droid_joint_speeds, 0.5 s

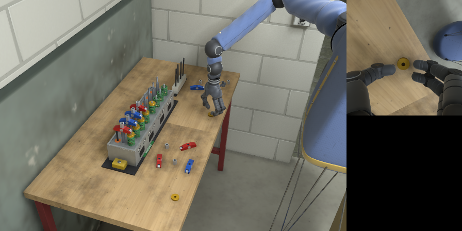R joints 85 58 -115 110 -63 -12 -4, 622 -389 27, -1 0 -100, -81 59 1, 35, tips 0 -30 159, 15 28 161, -15 28 160. Torso joints 880. Base. Camera 251 1156 1162, 29 -75 -60, -93 -36 0

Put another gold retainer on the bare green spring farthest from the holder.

[-0.08, -0.03, -0.01, -0.07, 0.07, -0.03, -0.05, 0.77, 0.000, 0.000, 0.000, 0.000, 0.000, 0.000, 0.000, 0.000, 0.000, 0.001, 0.000, 0.000, 0.000]
